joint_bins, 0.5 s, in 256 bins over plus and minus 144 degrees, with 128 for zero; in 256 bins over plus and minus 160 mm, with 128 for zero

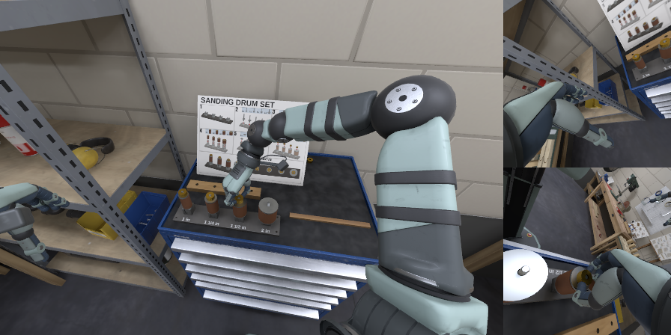R joints 138 27 25 98 0 -57 -104, 455 -131 103, 0 0 -100, -35 94 0, 11, tips 14 22 90, 15 55 91, 6 36 59, -8 34 52. L joints 169 45 60 126 73 -23 -12, 399 198 272, 1 -1 -100, -100 0 -1, 81, tips 13 10 103, 18 -89 104, 3 -89 105, -11 -90 102. Torso joints 770. Base. Camera 131 -32 549, 67 -29 -68, -39 -92 0

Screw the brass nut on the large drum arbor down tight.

138 135 130 149 141 167 167 0 128 128 128 128 128 128 128 128 126 128 128 125 128 128 128 128 128 128 128 255 128 128 128 128 128 128 128 128 128 128 128 128 128 128 128 128
